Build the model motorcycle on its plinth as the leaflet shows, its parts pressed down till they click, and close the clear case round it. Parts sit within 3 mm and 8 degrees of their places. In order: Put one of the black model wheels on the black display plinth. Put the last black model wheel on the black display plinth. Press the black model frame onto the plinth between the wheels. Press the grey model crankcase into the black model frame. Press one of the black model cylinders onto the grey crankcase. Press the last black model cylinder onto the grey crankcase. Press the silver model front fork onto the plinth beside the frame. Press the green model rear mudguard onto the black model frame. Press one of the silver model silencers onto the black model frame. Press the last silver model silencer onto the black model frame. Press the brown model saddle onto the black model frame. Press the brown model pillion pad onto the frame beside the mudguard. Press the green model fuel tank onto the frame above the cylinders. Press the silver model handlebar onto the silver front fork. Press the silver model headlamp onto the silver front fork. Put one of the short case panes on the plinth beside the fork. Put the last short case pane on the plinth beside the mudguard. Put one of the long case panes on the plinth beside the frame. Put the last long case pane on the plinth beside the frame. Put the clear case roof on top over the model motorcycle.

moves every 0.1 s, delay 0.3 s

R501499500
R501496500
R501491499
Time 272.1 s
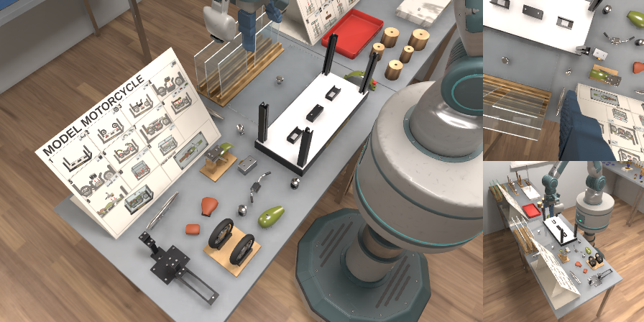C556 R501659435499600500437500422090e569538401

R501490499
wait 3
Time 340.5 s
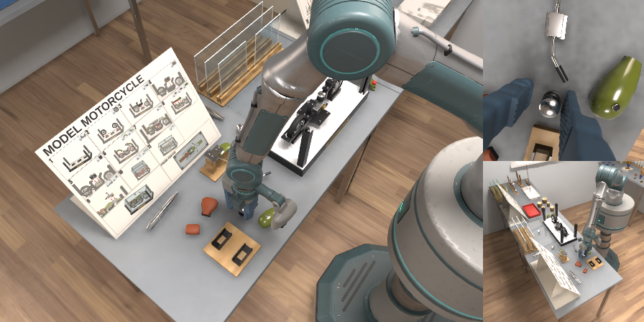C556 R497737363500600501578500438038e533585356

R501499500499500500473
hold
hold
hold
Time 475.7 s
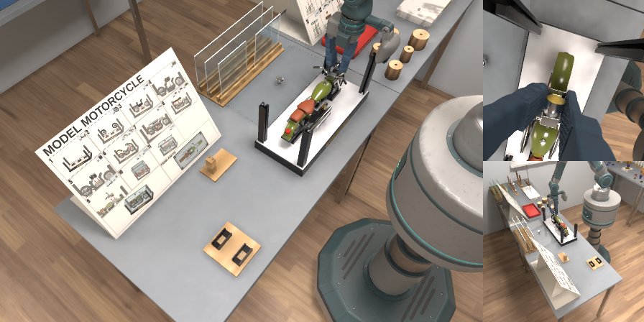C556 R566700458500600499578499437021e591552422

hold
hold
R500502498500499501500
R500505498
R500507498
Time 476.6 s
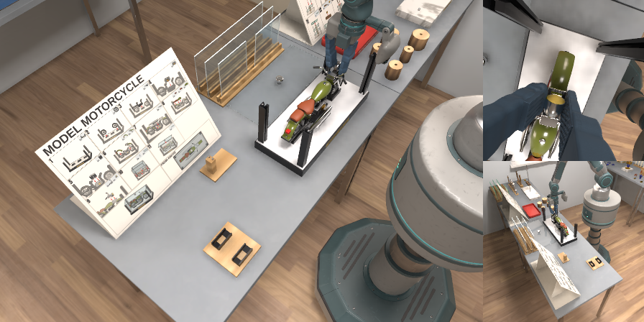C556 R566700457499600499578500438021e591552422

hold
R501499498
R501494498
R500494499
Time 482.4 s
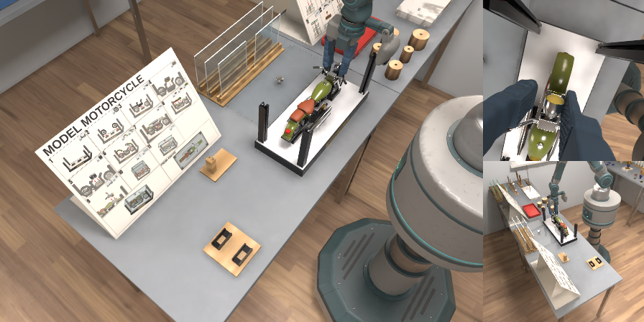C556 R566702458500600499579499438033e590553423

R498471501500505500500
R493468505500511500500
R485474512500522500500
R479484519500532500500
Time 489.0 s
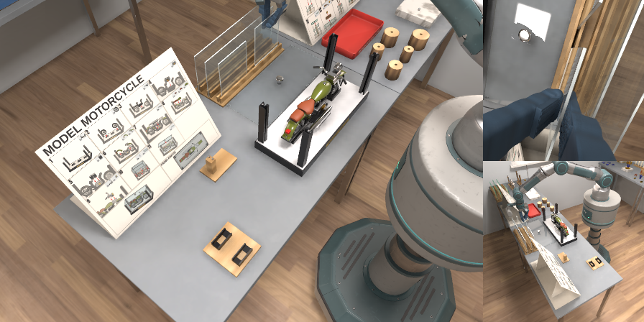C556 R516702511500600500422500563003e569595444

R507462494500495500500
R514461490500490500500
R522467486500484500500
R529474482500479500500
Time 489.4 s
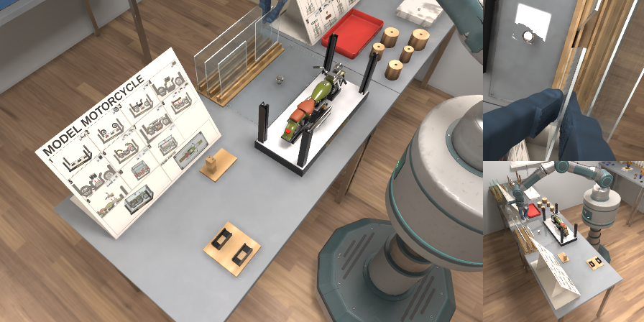C556 R516695510500600500421500561003e569591443

R535473479499475500500
R539466476499472499500
R539461475499471499500
R539459476499471499500
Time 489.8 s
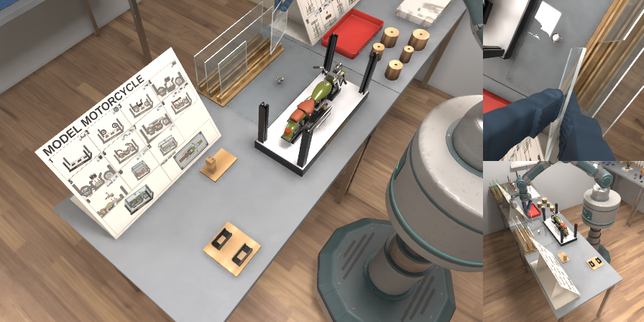C556 R527683504499600501408499539003e576575437

R539460477499472499500
R539462476499471500500
R541469475499470500500
R543477474499469499500
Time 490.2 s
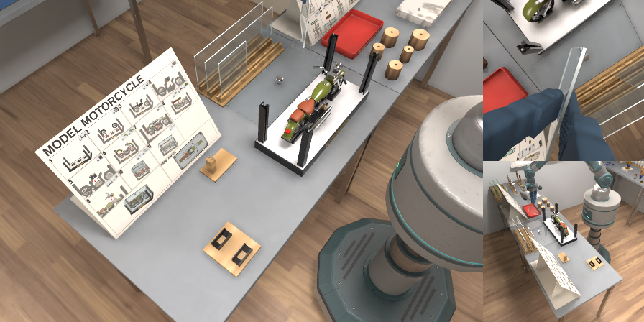C556 R543667494499600501400499496003e588557427

R545485473500468499500
R544491472500467499500
R538496476499472499500
R529501482499479499500
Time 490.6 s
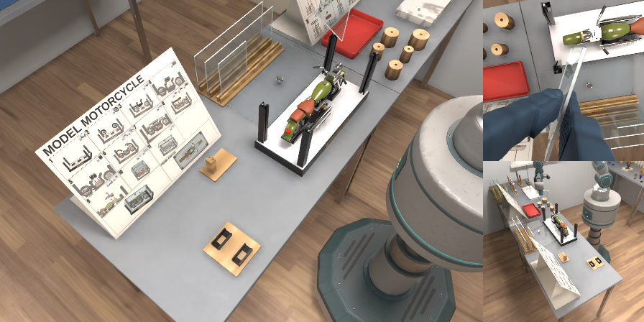C556 R561656484499600501412499453003e601544414

R516510490499488499500
R507515495500495499500
R502511498
hold
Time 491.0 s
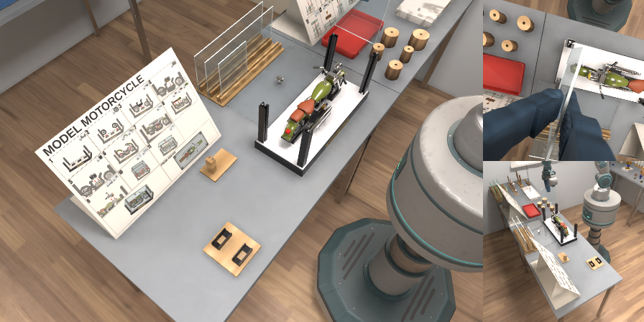C556 R576655475499600500436500424003e610537405

R501499498
hold
hold
R499503499
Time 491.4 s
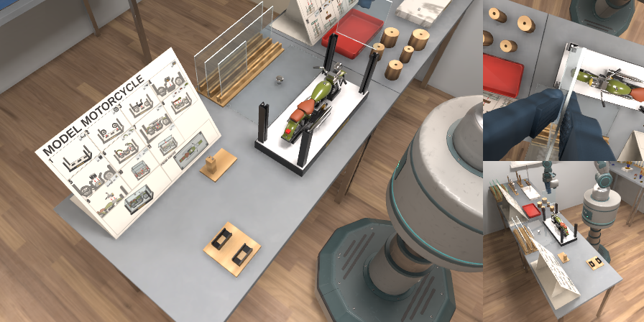C556 R577660475500600500437500422003e609538407

R498507499500500501500
R499509499
R500508499
R501504498
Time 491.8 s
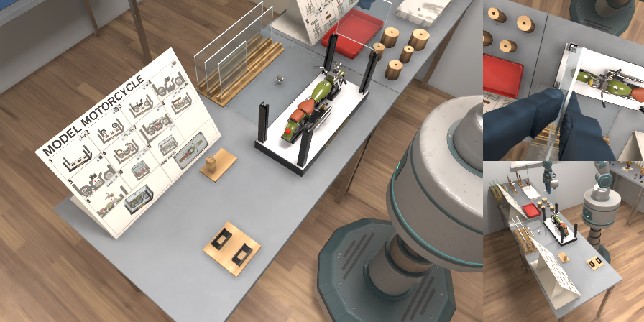C556 R577661475500600500437500422003e609538407

hold
R500498498
hold
hold
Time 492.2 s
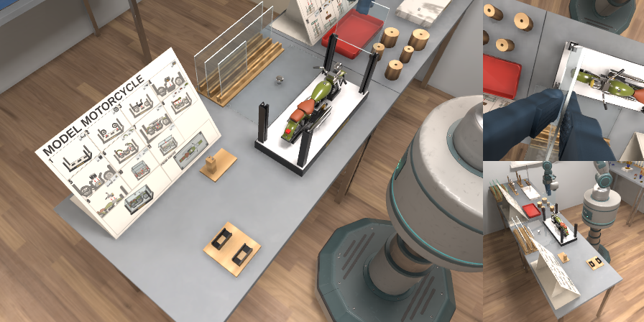C556 R576664475499600500437499422003e608539409

hold
R500499499
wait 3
R500512498
R500526498
R499536498
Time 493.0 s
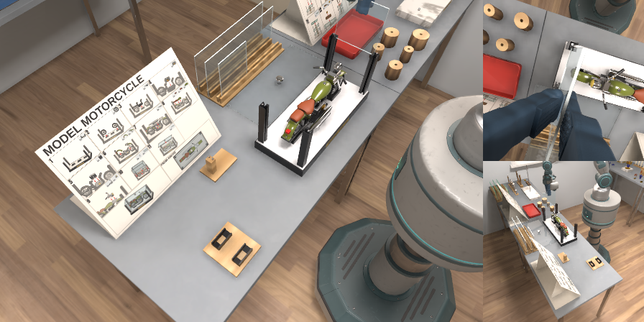C556 R576664475499600500437499422003e608539409

R500539498
R500541498
R500541498
R500538498
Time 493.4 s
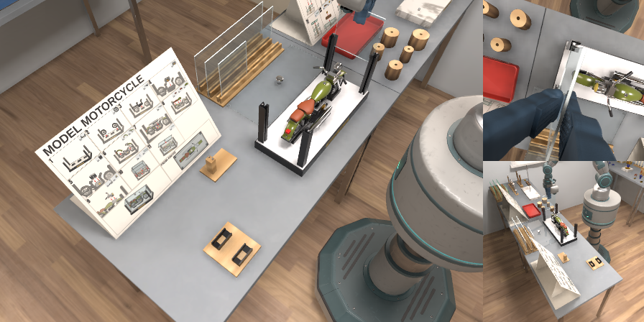C556 R576674475500600500437500422003e605543415

R500532497
R500522497
R500514497
R500509497
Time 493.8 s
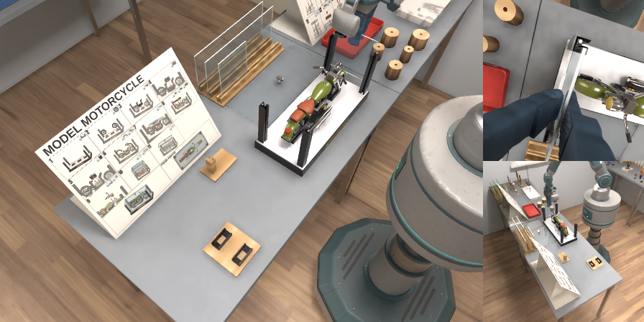C556 R576692475499600500437500422003e600551425

R500508497
hold
R499502498
hold
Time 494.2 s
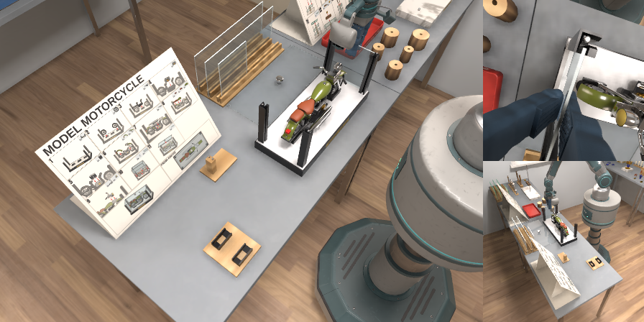C556 R576700475499600500437500422003e598555430

hold
R499502498500500500514
R499502498500500500512
hold
hold
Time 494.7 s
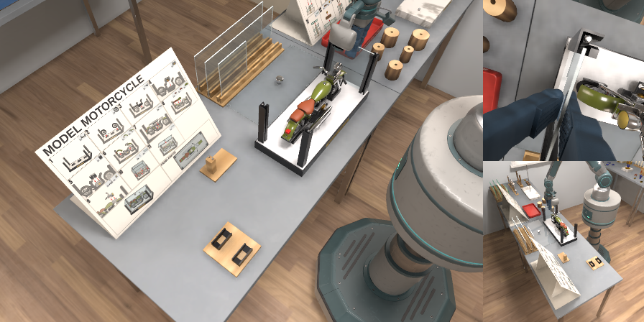C556 R576701475499600500437500422003e598555431

R500497497
R498496494
R497493494
R498487496
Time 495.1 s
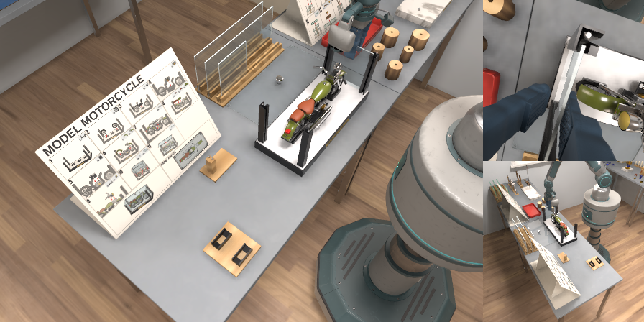C556 R576702475499600500437500422018e597556431

R500480498
R500473499
R500471499
R500475499
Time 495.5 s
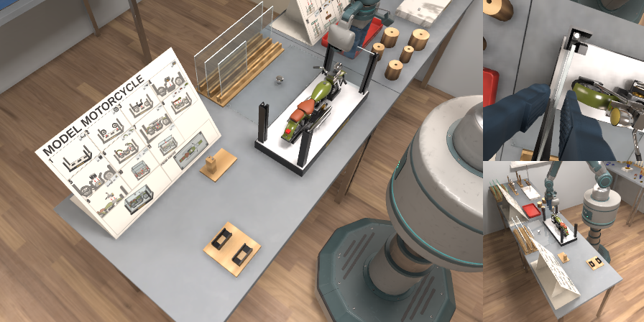C556 R575699473499600500437500422018e598554429

R500483499
hold
hold
hold
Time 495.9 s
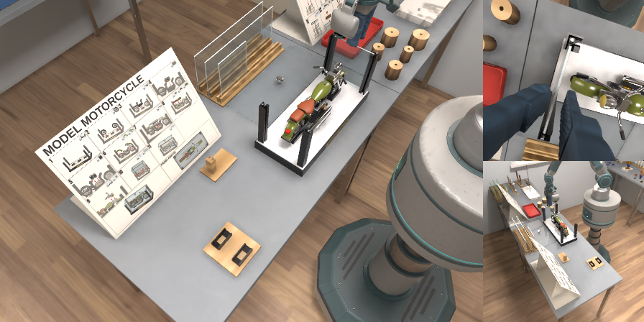C556 R575689473499600501437500422018e601548422

hold
B501503500
B505513500
B511528500
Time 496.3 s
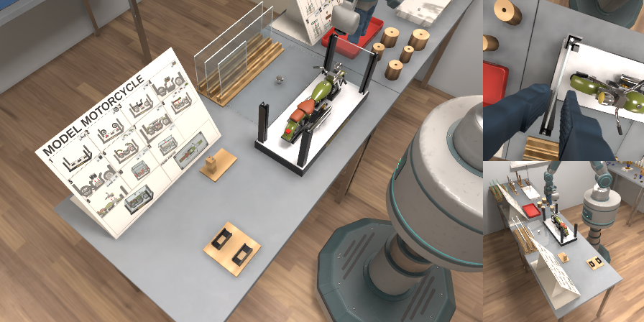C556 R575687473499600500437500422018e601547421

B516541500
B519549500
B521553499
B521553499
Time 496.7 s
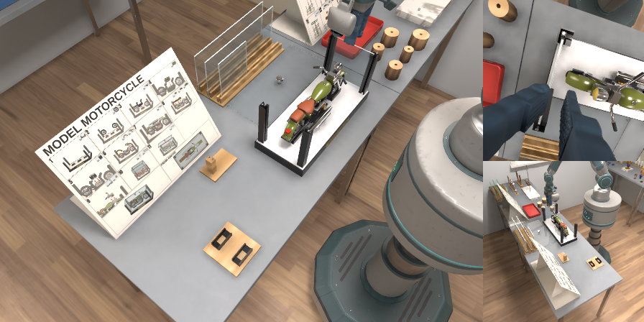C556 R570687471499600500437499422018e596547418

B519547500
B515537500
B509524500
B503510500
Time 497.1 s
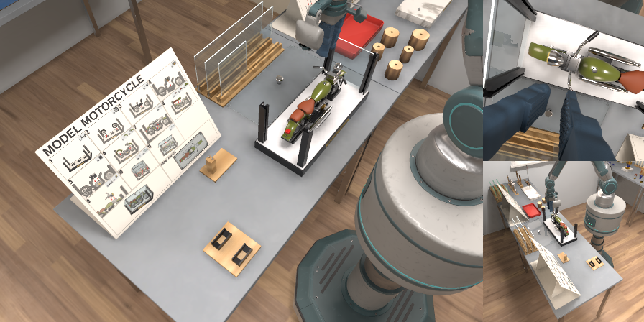C556 R549687459499600500437500422018e576547407

hold
hold
hold
hold
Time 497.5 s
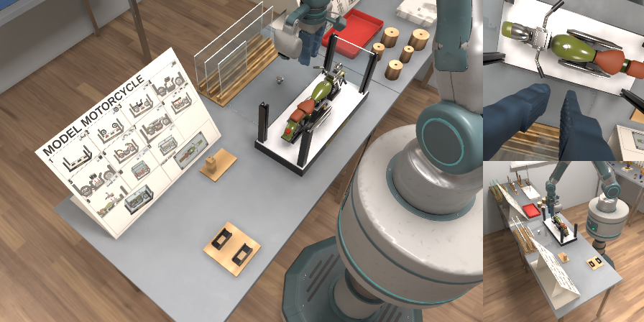C556 R538687452500600501437500422018e565547401

hold
hold
R499499499500501500516
R493498502500506500500
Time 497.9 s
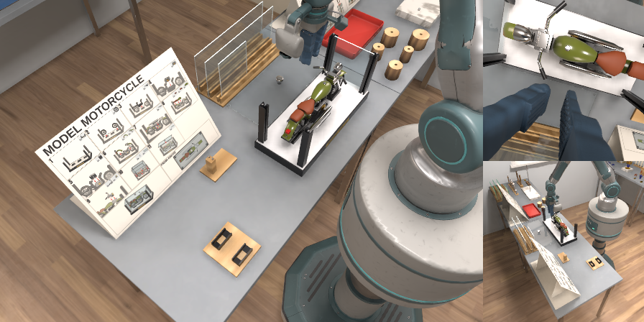C556 R539687453499600500437500422018e566547401

R484497506500513500500
R470496511500524500500
R459496516500534500500
R453498519501539499500
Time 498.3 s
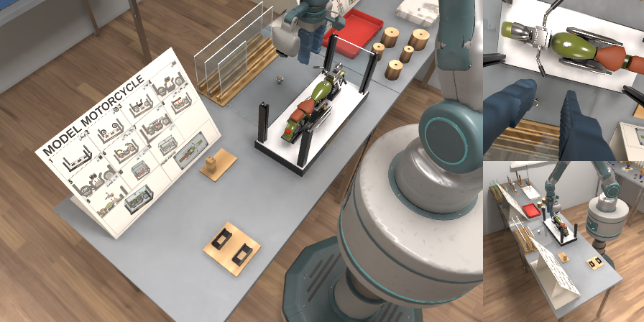C556 R537687454499600500432500427034e565548401

R452499520501541500500
R451501519501541500500
R451504519501541501500
R451508519501541501500
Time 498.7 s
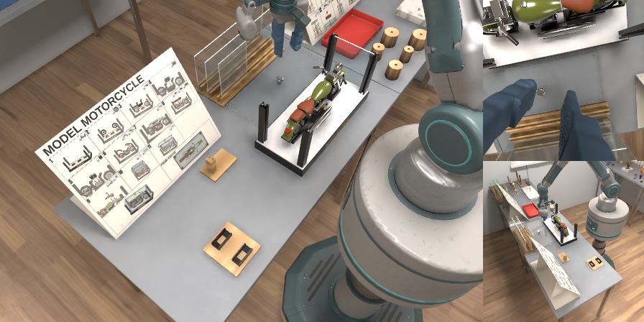C556 R519686462501600500405501469034e557553405

R453509520500541501500
R458509517500536501500
R465509514501529501500
R478510508501518501500
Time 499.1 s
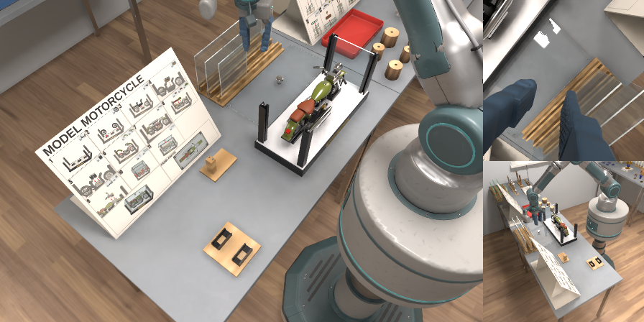C556 R498689470501600500404501529034e545564410

R491510503501509501500
R498506500
hold
hold
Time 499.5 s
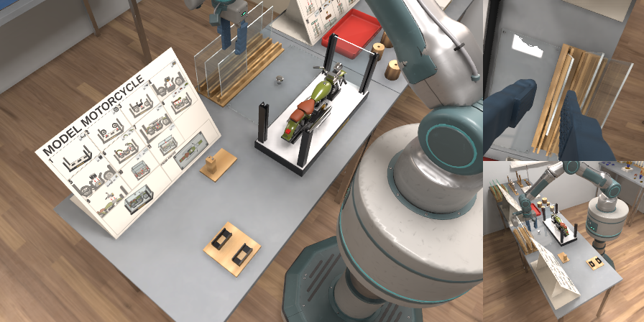C556 R485693476501600499421501562034e537576415

R504506504500500500492
R507513509
R506521508
R503523503
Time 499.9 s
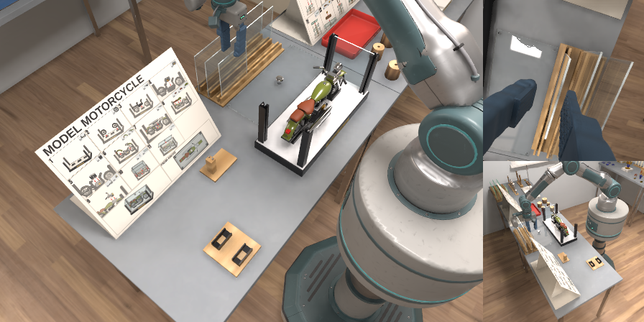C556 R485695476500600500422500563034e536577415

R502521499501499500500
R501513498
R503506496
R505501496
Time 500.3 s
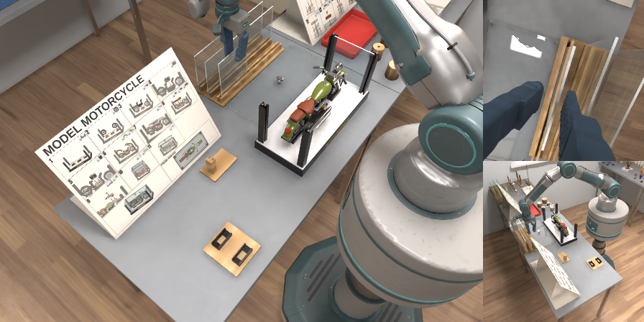C556 R487704479500600499422500563026e535583419

R504498497
R502498498
hold
R500499499500500500474
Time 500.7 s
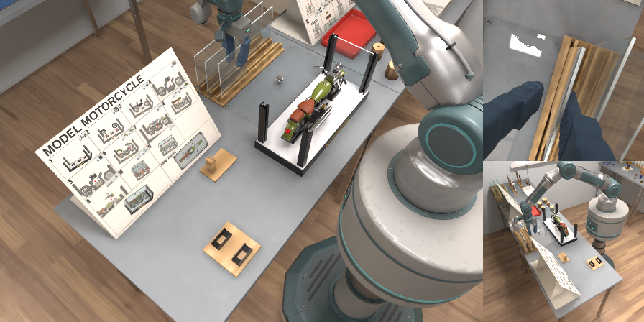C556 R488707478500600500422500562026e535584419

hold
hold
hold
hold
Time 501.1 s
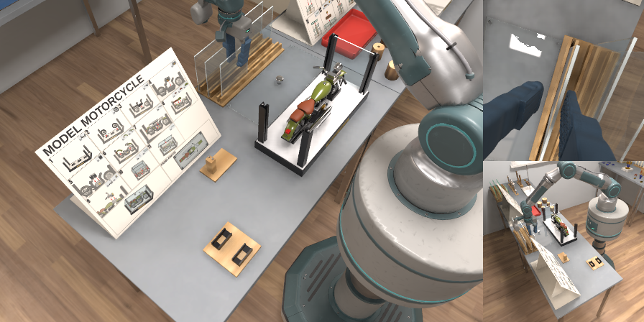C556 R488707478500600500422500562022e535584419

hold
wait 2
R500493499
R500489499
R500487499
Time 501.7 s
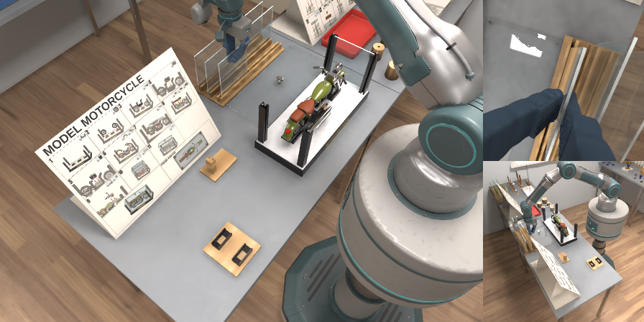C556 R488707478500600500422500563003e535584419

R500489499
R500493499
hold
R500498499
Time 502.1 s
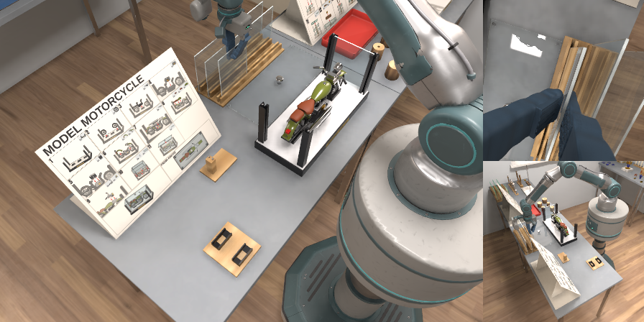C556 R488703478500600500422500563003e536582419

hold
R500496499
R501485499
R501471497
R505458490500495500500
R508453482500490500500
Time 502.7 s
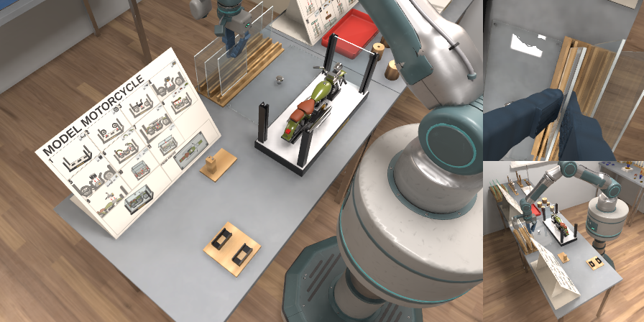C556 R488702478500600500422500563003e536582418

R512460473500484500500
R515469466500479499500
R518469460499476499500
R519463457499474499500
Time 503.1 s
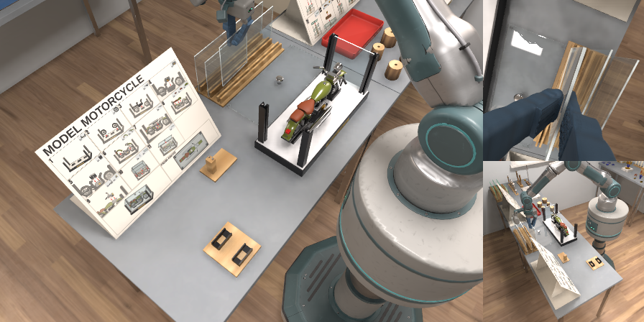C556 R490687475500600501418499557003e540570412

R520458456499473500500
R521458456499473499500
R522461454499472499500
R522466452499470499500
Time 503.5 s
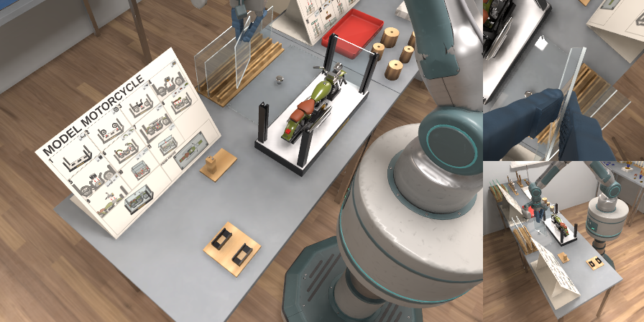C556 R497673459500600501403499525003e548554399

R523475450499469499500
R524485448499468499500
R525493446499466500500
R525498446499466500500
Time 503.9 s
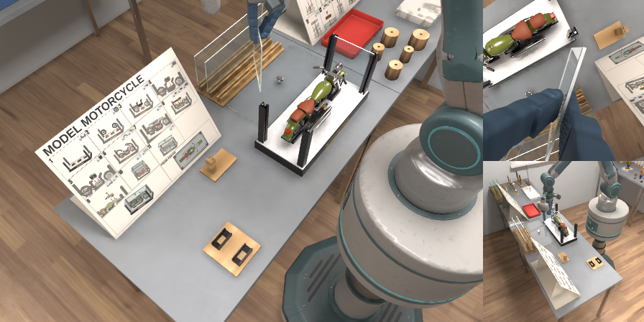C556 R506657440499600502401499483003e561540381

R522500453499471499500
R517503464499478499500
R510510479499487499500
R505516490499494500500
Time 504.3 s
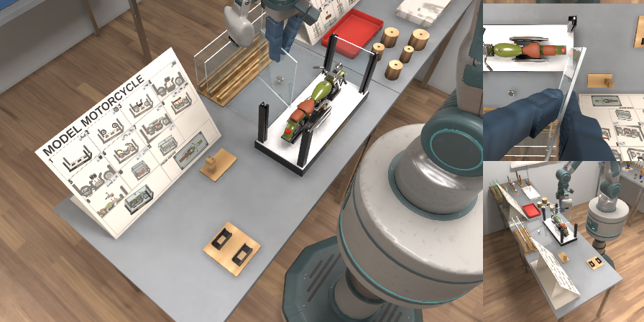C556 R517654417498600502421500439003e573532365

R502512497
hold
R502499498500500500500
R501498498
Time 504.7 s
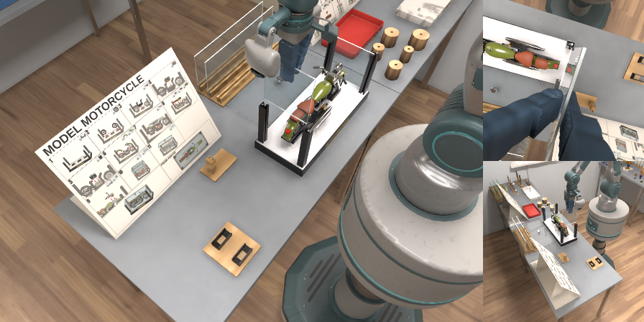C556 R521658407499600501437500423003e576531361

R500499499
R500504500
R500509500500499500500
R500510500
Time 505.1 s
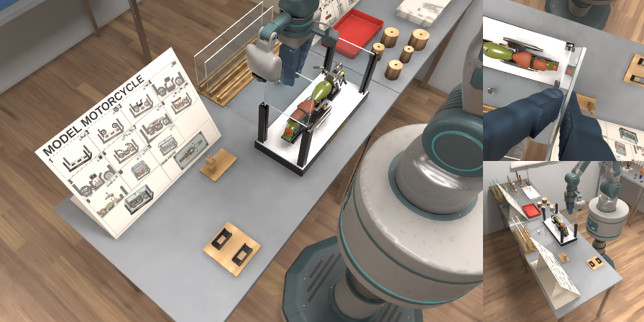C556 R521659407499600501437500422003e576531362

R500508500
R501505499
hold
hold
